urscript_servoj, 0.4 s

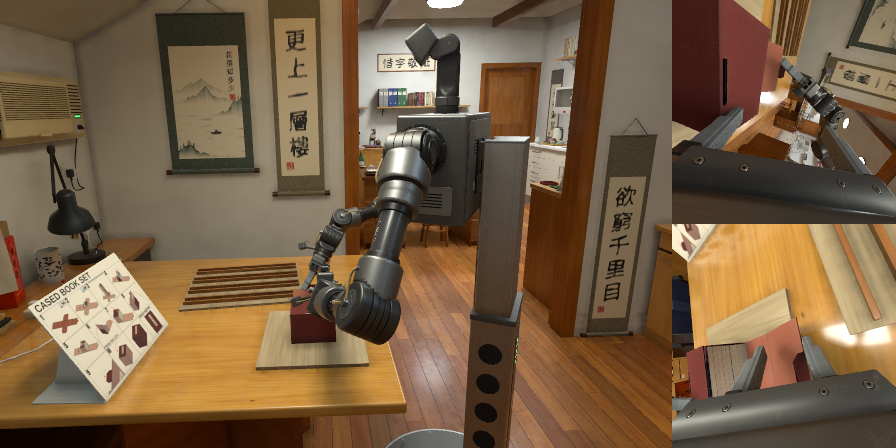R joints 42 22 -66 79 -43 -19 90, 540 -31 88, 23 59 -77, 45 -77 -46, 50. L joints -6 46 -38 116 -17 1 117, 367 131 175, 46 -84 -29, 14 -25 96, 109. Torso joints 857. Base. Camera -242 1252 706, 44 -86 -25, -89 -45 -2
servoj([0.7337, 0.3844, -1.1543, 1.3719, -0.7518, -0.3299, 1.5762]) # right
rq_move(138) # right
servoj([-0.1021, 0.7969, -0.6617, 2.0203, -0.3043, 0.0199, 2.0342]) # left
rq_move(2) # left
set_torso([0.857])
set_base([0.000, 0.000, 0.0000])

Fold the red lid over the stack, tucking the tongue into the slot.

servoj([0.7571, 0.3752, -1.0708, 1.5619, -0.8901, -0.3619, 1.8045]) # right
rq_move(139) # right
servoj([-0.1003, 0.7941, -0.6634, 2.0138, -0.3060, 0.0222, 2.0331]) # left
rq_move(1) # left
set_base([0.000, 0.000, 0.0003])
